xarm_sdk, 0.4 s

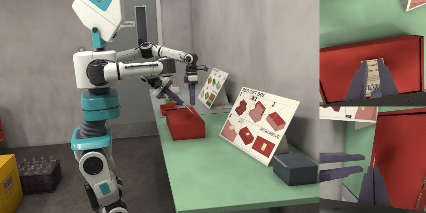R 499 32 179, 73 -10 -67, -67 9 -74, 0. L 567 23 171, 0 0 -100, -13 -99 0, 22. Base. Camera 55 -1516 565, 19 95 -24, 97 -21 -6
right.set_servo_cartesian([499.1, 31.8, 179.4, -132.2, 0.0, -97.6])
right.set_gripper_position(1)
left.set_servo_cartesian([567.2, 23.0, 171.1, 179.8, 0.0, -7.7])
left.set_gripper_position(146)
base.move(0.0, 0.0, 0.0)

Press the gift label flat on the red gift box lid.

right.set_servo_cartesian([485.2, 33.7, 145.9, -132.1, 0.1, -97.4])
right.set_gripper_position(0)
left.set_servo_cartesian([560.8, 24.2, 155.7, 180.0, -0.3, -7.7])
base.move(0.1, 0.0, 0.0)
